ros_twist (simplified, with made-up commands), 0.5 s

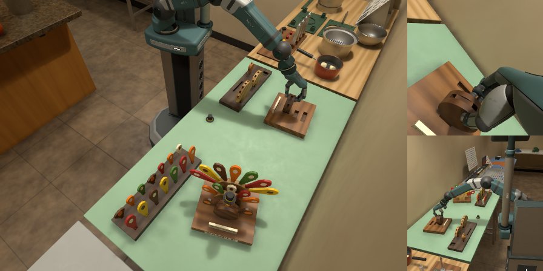R 209 727 122, 9 -3 -100, 9 100 -2, 27, tips 16 24 124, 21 66 125, 4 66 125. Base. Camera 1144 650 920, -56 -22 -80, -38 93 1

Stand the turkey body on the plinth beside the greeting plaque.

twist: {linear: {x: 0.001, y: -0.001, z: -0.017}, angular: {x: 0.00, y: 0.00, z: 0.00}}
gripper: {position: 0.014}
thumb: {thumb_x: -0.001, thumb_y: -0.034, thumb_z: 0.009}
index: {index_x: 0.001, index_y: 0.020, index_z: 0.005}
middle: {middle_x: -0.001, middle_y: 0.014, middle_z: 0.003}
cmd_vel: {linear: {x: 0.000, y: 0.000}, angular: {z: 0.000}}
